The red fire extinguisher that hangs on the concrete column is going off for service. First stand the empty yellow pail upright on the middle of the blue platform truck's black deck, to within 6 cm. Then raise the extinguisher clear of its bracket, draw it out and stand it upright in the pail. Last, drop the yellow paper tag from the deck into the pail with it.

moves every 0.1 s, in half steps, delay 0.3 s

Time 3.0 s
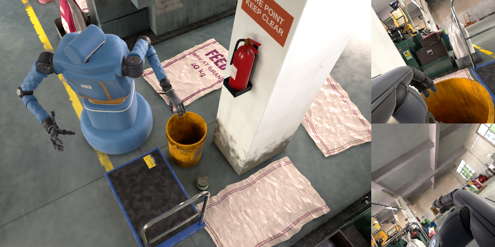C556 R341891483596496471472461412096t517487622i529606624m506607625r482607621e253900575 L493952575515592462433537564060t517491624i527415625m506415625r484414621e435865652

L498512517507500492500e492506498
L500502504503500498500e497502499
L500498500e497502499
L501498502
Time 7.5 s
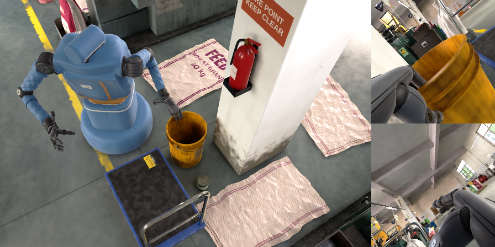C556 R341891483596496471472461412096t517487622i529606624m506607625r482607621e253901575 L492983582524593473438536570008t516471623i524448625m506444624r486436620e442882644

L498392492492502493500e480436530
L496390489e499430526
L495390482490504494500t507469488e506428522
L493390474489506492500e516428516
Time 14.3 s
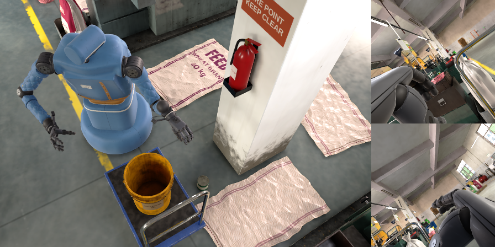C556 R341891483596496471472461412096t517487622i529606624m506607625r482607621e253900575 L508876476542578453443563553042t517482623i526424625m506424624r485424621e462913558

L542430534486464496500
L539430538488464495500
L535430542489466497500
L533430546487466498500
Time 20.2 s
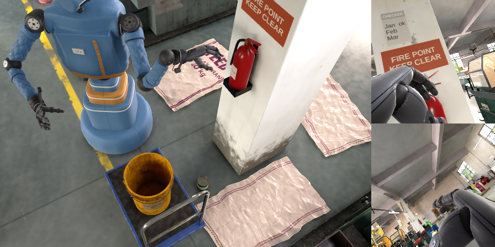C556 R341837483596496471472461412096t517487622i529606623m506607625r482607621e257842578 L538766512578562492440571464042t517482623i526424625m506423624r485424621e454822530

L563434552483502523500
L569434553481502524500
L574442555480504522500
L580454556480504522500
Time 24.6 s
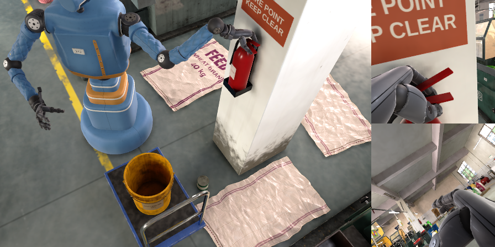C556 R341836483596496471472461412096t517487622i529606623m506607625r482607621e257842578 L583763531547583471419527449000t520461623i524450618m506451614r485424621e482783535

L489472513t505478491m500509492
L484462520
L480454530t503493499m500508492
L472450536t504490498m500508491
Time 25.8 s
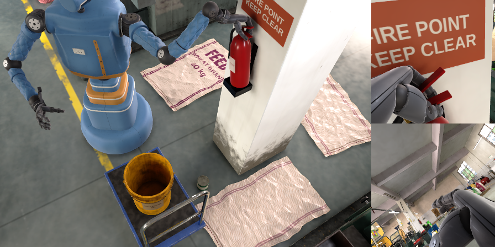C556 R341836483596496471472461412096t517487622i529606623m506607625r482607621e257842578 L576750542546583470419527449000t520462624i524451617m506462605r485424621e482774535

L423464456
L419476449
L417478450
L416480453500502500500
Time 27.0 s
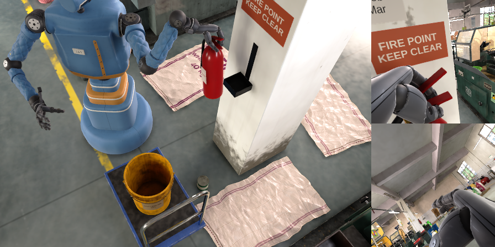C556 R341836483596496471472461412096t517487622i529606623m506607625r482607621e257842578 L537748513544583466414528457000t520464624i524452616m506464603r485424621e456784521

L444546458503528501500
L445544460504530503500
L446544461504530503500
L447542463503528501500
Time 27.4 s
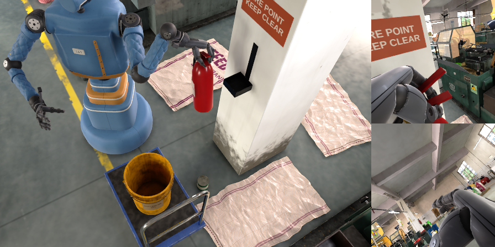C556 R341836483596496471472461412096t517487622i529606623m506607625r482607621e257842578 L525763501536584460407528476000t520462623i524452616m506463603r485424621e446797520

L447544463503528501500e482562517
L446542461503528501500e486564519
L446544461504528503500e478552517
L443542459504530503500e485556522
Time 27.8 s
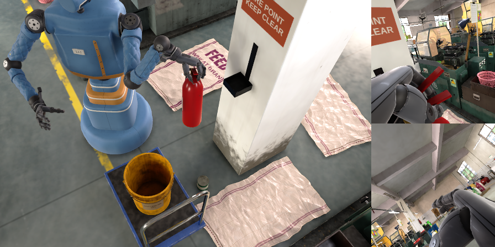C556 R341836483596496471472461412096t517487622i529606623m506607625r482607621e257842578 L516776492526585455404527495000t521462623i524452616m506463603r485424621e438806521

L442542462504530503500e500562530
L444542465504530503500e518562536
L445544467504530503500e531562542
L446542469504528503500e539558545
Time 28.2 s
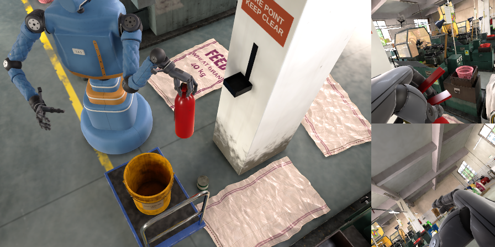C556 R341837483596496471472461412096t517487622i529606623m506607625r482607621e257842578 L503794480515586452406527519000t521462623i524452616m506463603r485424621e435825529

L446542469504528503500e544552546
L444542469503530501500i499510494e545546548
L444542469503530501500e550536548
L443542468501528502500e542528543
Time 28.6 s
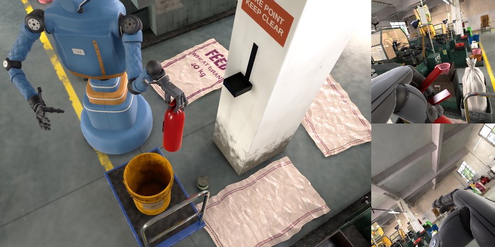C556 R341837483596496471472461412096t517487622i529606623m506607625r482607621e257842578 L490809471503588452412525540000t521462623i524452616m506463604r485424621e442839540

L443540468501528502500e536520535
L443542468503528501500e520514523
L446540468503528501500e501512513
L448538469503528501500e491508505
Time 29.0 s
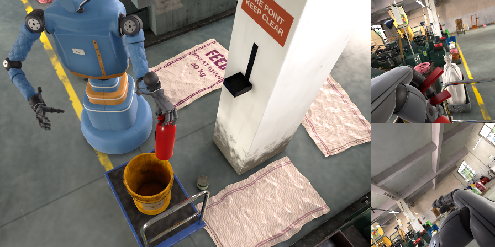C556 R341836483596496471472461412096t517487622i529606623m506607625r482607621e257842578 L479823463493588454421524557000t521462623i524452616m506463603r485424621e449846549

L452530472501526502500e491504500
L462516478500520500500e494500497
L476498486499512498500e498496492
L490480494499506498500
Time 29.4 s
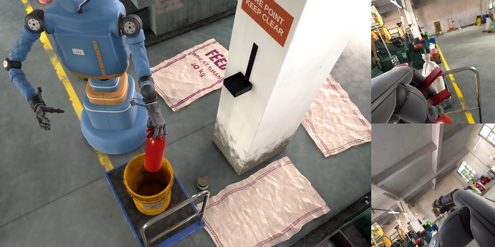C556 R341837483596496471472461412096t517487622i529606623m506607625r482607621e257842578 L464841454481589459437521575000t521462623i524452616m506463604r485424621e449850555

hold
hold
hold
hold
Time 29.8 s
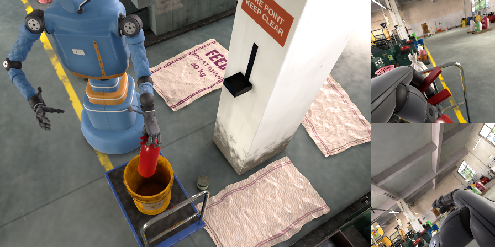C556 R341837483596496471472461412096t517487622i529606623m506607625r482607621e257842578 L459847451477590462444520580000t521462623i524452616m506462604r485424621e449851556

R497502504 L499472503
R497514504e503516494 L497482504e502506483
R497524504e502532495 L497496502e500520479
R497534504e501542493 L498506501e499532478
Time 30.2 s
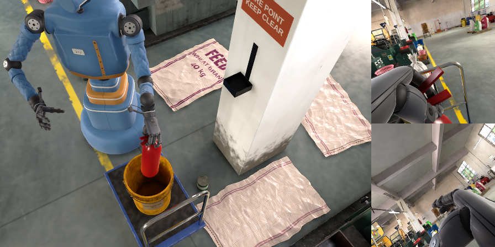C556 R341837483596496471472461412096t517487622i529606623m506607625r482607621e257842578 L460847451477590462444520580000t521462623i524452616m506463604r485424621e449851556

R497538502500500500500e500544491 L499510503e500536479
R497548504e500546491 L500514504499500498500e502540483
R497546504e500544491 L500514504e503540480
R497542504e500546491 L499512503e503540480
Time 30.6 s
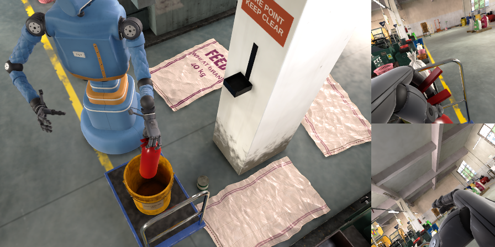C556 R341843483596496471472461412096t517487622i529606623m506607625r482607621e257848578 L459853451477590462444520580000t521462623i524452616m506462604r485424621e448857555

R497538504e501546493 L499508503499500498500e503538480
R498538505e501544493 L497508504e503538480
R497534504e498544492 L497502504e503536477
R497536504e498544492 L497504504e503538477
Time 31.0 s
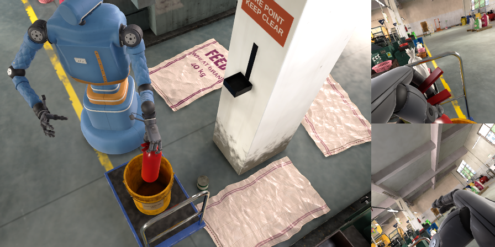C556 R341854482596497471472462412096t517487622i529606623m506607625r482607621e256858578 L459864451477590462444519580000t521462623i524452616m506462604r485424621e448868555

R497540504e499544494 L499506503e504540479
R497538504e499544494 L499506503e503538477
R497536504e499544494 L502506503e503538477
R497534504e499544494 L502504503e505538476
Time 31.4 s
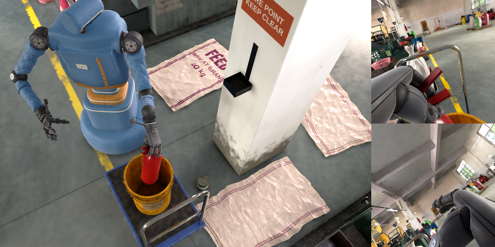C556 R341863482596497471472462412096t517487622i529606623m506607625r482607621e256868577 L459873451477590463444519580000t521462623i524452616m506462604r485424621e448878554

R498534505e499544494 L500506504e506538478
R497536504e499544494 L497504504e505538476
R497534504e499544494 L497504504e505538476
R499536503e500544491 L497506504e505538476
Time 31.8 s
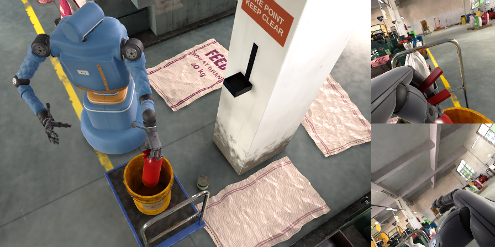C556 R341872482596497471472462412096t517487622i529606623m506607625r482607621e256878577 L459883451477590463444519580000t521462623i524452616m506462604r485424621e448889552

R499536503e500544491 L499506503e505540476
R497534504e499544494 L500506504e505540476
R497534504e499544494 L500504504e505540476
R498532505e499544494 L500502504e507538476
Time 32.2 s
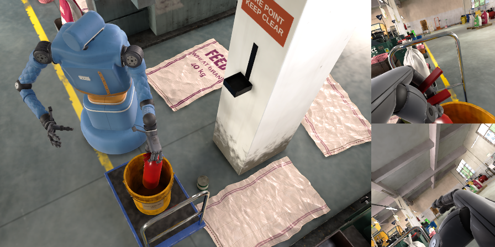C556 R341881482596497471472462412096t517487622i529606623m506607625r482607621e255888577 L459891451477590463444519580000t521462623i524452616m506462604r485424621e448899551

R498526505e500544496 L500494504e508536473
R498514505e501538497 L500484504e509528472
R498504505497500499500e502522495 L498472505497502499500e503518485
Re501506493 L498466505e501504490
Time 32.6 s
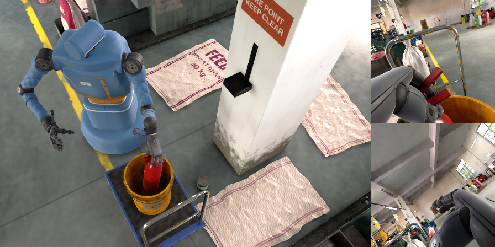C556 R341889482596497471472462412096t517487622i529606623m506607625r482607621e255897577 L459900451477590463444519580000t521462623i524452616m506462604r485424621e448910550

Le501496493
hold
R498498501
hold
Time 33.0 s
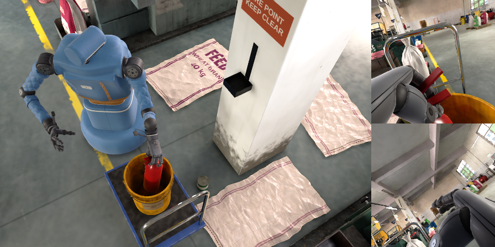C556 R341891483596496471472461412096t517487622i529606623m506607625r482607621e255902577 L459901451477590462444520580000t521462623i524452616m506462604r485424621e448915548

L502480503e510502501
L501498502502500499500e526502513
L501524502507500501500e525504520
L504546503508500502500e511508524
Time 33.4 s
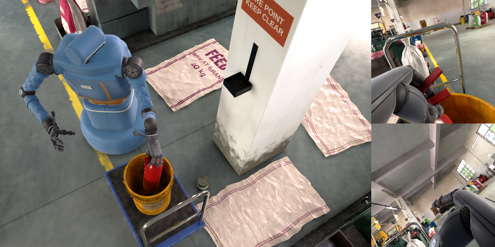C556 R341891483596496471472461412096t517487622i529606623m506607625r482607621e255902577 L459901451477590462444519581000t521462623i524452616m506462604r485424621e449914548

L505562502510500501500e498510524
L507568501510498501500e493508520
L506566499510498501500e494506515
L506564499510500501500e496504509
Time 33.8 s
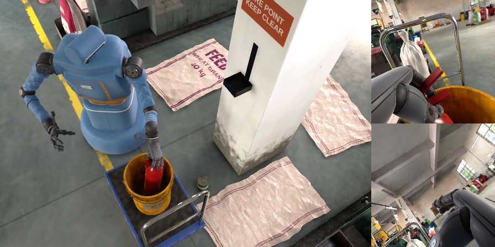C556 R341892483596496471472461412096t517487622i529606623m506607625r482607621e255902577 L460914451475591466444515581000t521462623i524452616m506462605r485424621e451916555

L506556499510500501500e497502504
L506544499507500501500e499500498
L503526498504500500500e503500496
L501508497e510498497
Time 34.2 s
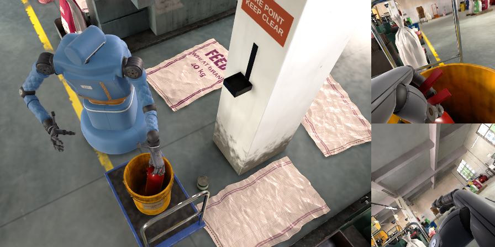C556 R341892483596496471472461412096t517487622i529606623m506607625r482607621e255902577 L461933451474593473443508582000t521462623i524451616m506462605r485424621e450917558

L499494498e515496498
L499488498e516494500
L499490498e512496498
L502492499e504498495
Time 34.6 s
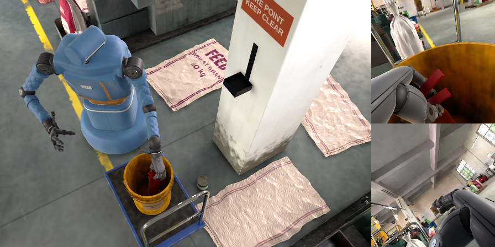C556 R341892483596496471472461412096t517487622i529606623m506607625r482607621e255902577 L461947451473593477443504582000t521462623i524451616m506461606r485424621e451918560

L497490495e498498492
L488496491e492498486
L477498488e485500481
L472498486t504476489e489500481
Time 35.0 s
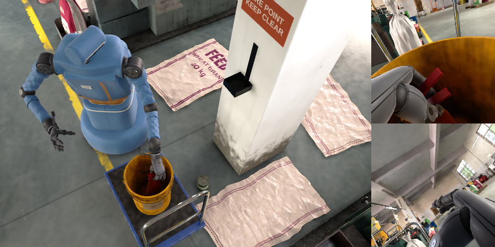C556 R341891483596496471472461412096t517487622i529606623m506607625r482607621e255902577 L461950451473593476443505582000t521462623i524451616m506461606r485424621e452917560

L471496484t504475489e501496481
L471496482i499511493e503494480
L471508482t504475488e494496481
L472508483m500506493
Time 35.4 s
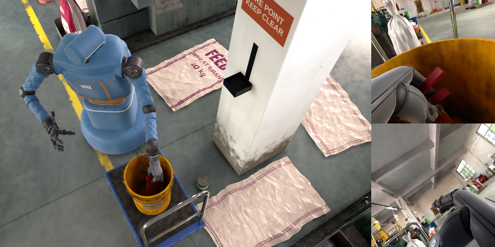C556 R341892483596496471472461412096t517487622i529606623m506607625r482607621e255902577 L456951447473593476443505582000t522461623i524451616m506462604r485424621e450917556

R499496503 L478506489t504474488
L483504494e498496488
L486504496e505496493
hold
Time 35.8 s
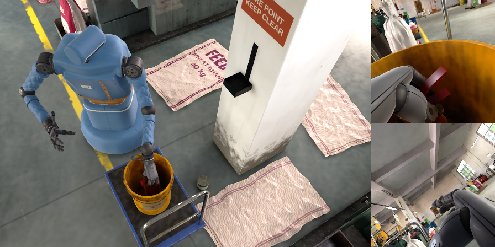C556 R341892483596496471472461412096t517487622i529606623m506607625r482607621e255902577 L450953442474593476443505582000t522461622i524451616m506464602r485424621e448916552

Lm500505494
hold
Li499511493m500505494
Lt498511500i501490504m500492509
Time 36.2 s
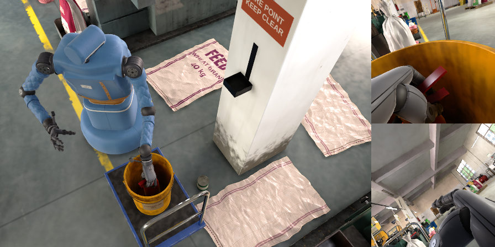C556 R341892483596496471472461412096t517487622i529606623m506607625r482607621e255902577 L449953441474593476443505582000t521460622i524451616m506465600r485424621e449916552

Lt498515501i501491503
Lt497517501i501490503
L497508504500500500500t497520501i501489503m500491508
Lt498513500i501488503m500490507
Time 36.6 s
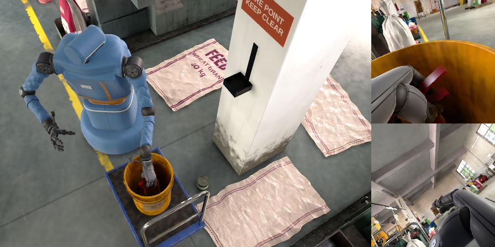C556 R341892483596496471472461412096t517487622i529606623m506607625r482607621e255902577 L448953441474593475443505582000t521463622i524447618m506462603r485424621e448916552

Lt499507500i501488503m500490507
Li501490502m500489506
Li501493502m500489506
Lm500489505
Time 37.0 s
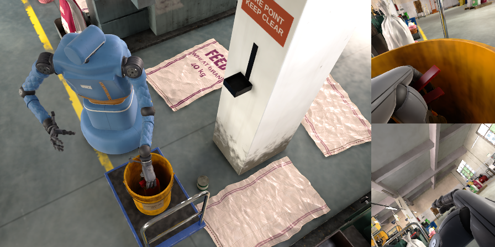C556 R341892483596496471472461412096t517487622i529606623m506607625r482607621e255902577 L448954441473593475443505582023t518483623i525434621m506452613r485424621e448916552

Li500498501m500488505
Lm500488504
Lm500489502
Lm500492501
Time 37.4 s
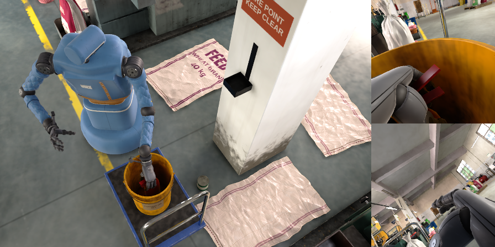C556 R341892483596496471472461412096t517487622i529606623m506607625r482607621e255902577 L448955441473593475443505582037t518485623i526424624m506438621r485424621e448916552

hold
hold
L502498499
L503498498
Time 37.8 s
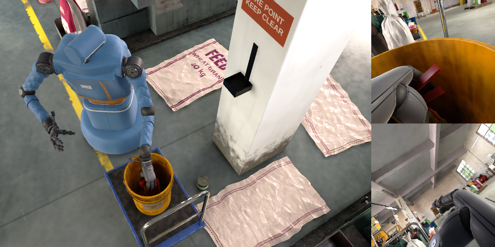C556 R341892483596496471472461412096t517487622i529606623m506607625r482607621e255902577 L448955441473593476443505582045t518485623i526423625m506424624r485424621e448916552

hold
hold
hold
L505476504
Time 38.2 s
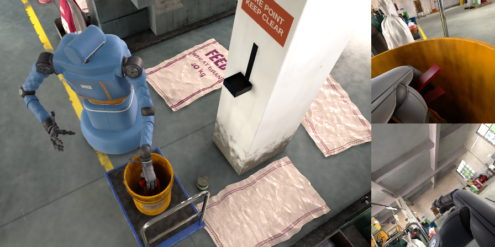C556 R341891483596496471472461412096t517487622i529606623m506607625r482607621e255902577 L448955441473593476443505582045t518485623i526423625m506423625r485424621e448916552

L509452509
L515432510
L516418512
L515404510
L512398509500502500500
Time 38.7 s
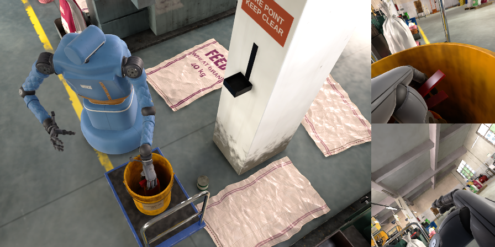C556 R341891483596496471472461412096t517487622i529606623m506607625r482607621e255902577 L450948442473593475443505582045t518485623i526423625m506423625r485424621e450916552

L504398516499506498500
L498406529496512497500
L491438549493524495500
L488472564491532491500
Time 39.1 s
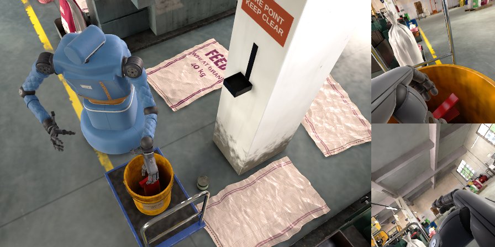C556 R341891483596496471472461412096t517487622i529606623m506607625r482607621e255902577 L452931444473593475443505582045t518485623i526423625m506423625r485424621e454914550

L484494571491534491500
L483502569491536491500
L485506568491536491500
L487504567489536492500
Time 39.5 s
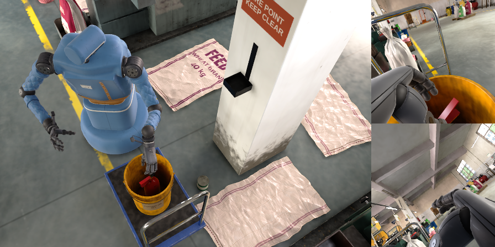C556 R341891483596496471472461412096t517487622i529606623m506607625r482607621e255902577 L451917453474593475457512590045t518485623i526423625m506423625r485424621e460913556

L484504566489536492500
L486504565491534491500
L486504565491534491500
L486504565491536491500
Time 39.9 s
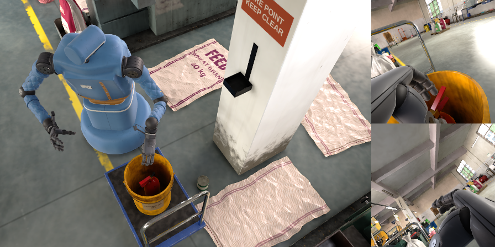C556 R341891483596496471472461412096t517487622i529606623m506607625r482607621e255902577 L447919470473593475487523597045t518485623i526423625m506423625r485424621e471911577

L484504566491536491500
L486506565489534492500
L488508564490534490500
L488510560491536489500
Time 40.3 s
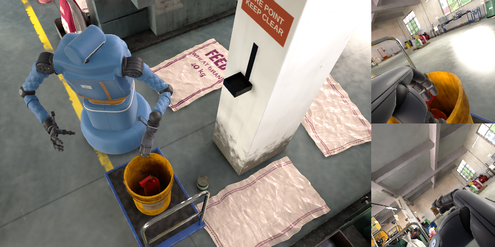C556 R341891483596496471472461412096t517487622i529606623m506607625r482607621e255902577 L444920484473593475515530594045t518485623i526423625m506423625r485424621e479904592

L487514555490536487500
L490520552490534487500
L493524545489532485500
L494528538491532484500
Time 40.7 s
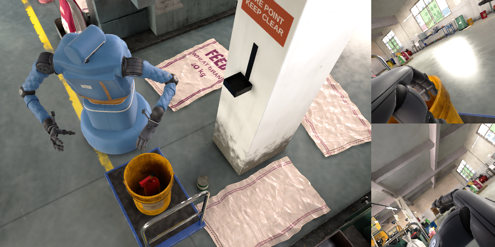C556 R341891483596496471472461412096t517487622i529606623m506607625r482607621e255902577 L441922496474593475538534586045t518485623i526423625m506423625r485424621e485895601

L493532533492532482500
L496534530491532480500
L498538522491532480500
L500542516491530480500
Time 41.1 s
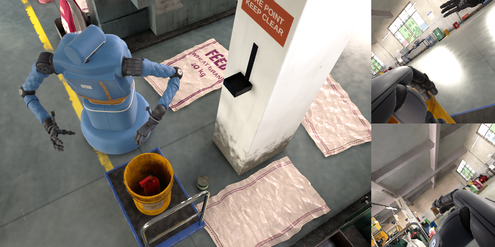C556 R341891483596496471472461412096t517487622i529606623m506607625r482607621e255902577 L439929506478594474564534569045t518485623i526423625m506423625r485424621e494884605

L501544511490530478500
L501544511490530478500
L502546508492528477500
L503546505491528475500
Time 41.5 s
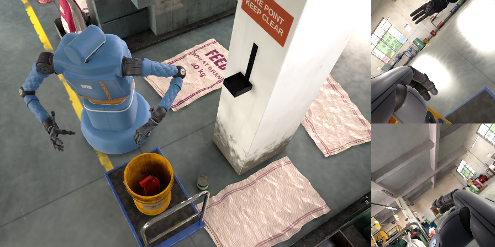C556 R341891483596496471472461412096t517487622i529606623m506607625r482607621e255902577 L439938510487595471583527550045t518485623i526423625m506423625r485424621e498880601

L503546505489528476500e499514473
L503546505490528478500e494518478
L503546505492528477500
L503546505492528477500
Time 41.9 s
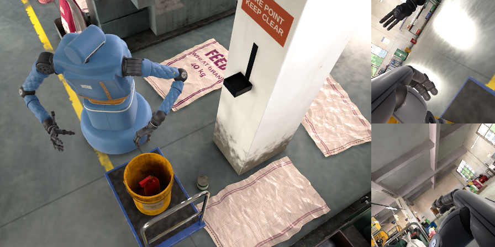C556 R341891483596496471472461412096t517487622i529606623m506607625r482607621e255902577 L440949511497594466595513528045t518485623i526423625m506423625r485424621e499881595

L503544505490528478500
L503542505490530478500
L503540505492530477500
L503540505493530479500
